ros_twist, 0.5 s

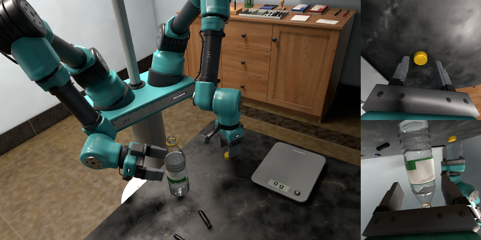R 558 -235 119, 60 74 -32, -78 63 -1, 80. L 584 22 42, 0 0 -100, -97 23 0, 48. Camera 1107 -495 688, -69 44 -57, 60 80 -11

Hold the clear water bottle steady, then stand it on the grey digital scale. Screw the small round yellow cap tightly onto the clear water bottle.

right_twist: {linear: {x: 0.052, y: 0.066, z: -0.008}, angular: {x: 0.00, y: 0.00, z: 0.00}}
right_gripper: {position: 0.080}
left_twist: {linear: {x: 0.002, y: -0.003, z: -0.049}, angular: {x: 0.00, y: 0.00, z: 0.00}}
left_gripper: {position: 0.048}
